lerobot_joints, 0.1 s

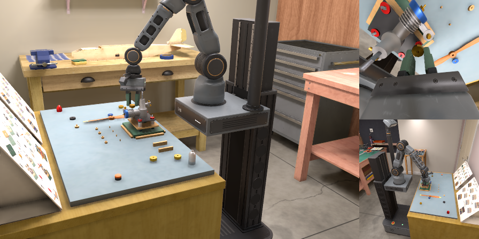R joints 8 13 130 17 34 99, 411 -18 119, 9 15 -98, 86 -51 0, 23. Torso joints 532. Base. Camera 852 1285 550, -42 -84 -34, -90 44 2
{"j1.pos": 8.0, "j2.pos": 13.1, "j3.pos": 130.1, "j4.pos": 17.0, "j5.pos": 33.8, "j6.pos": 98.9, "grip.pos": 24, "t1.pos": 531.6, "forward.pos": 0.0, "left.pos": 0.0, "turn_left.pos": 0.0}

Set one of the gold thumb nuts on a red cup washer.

{"j1.pos": 7.9, "j2.pos": 13.7, "j3.pos": 130.3, "j4.pos": 17.4, "j5.pos": 33.1, "j6.pos": 98.6, "grip.pos": 0, "t1.pos": 531.6, "forward.pos": 0.2, "left.pos": 0.0, "turn_left.pos": 0.0}
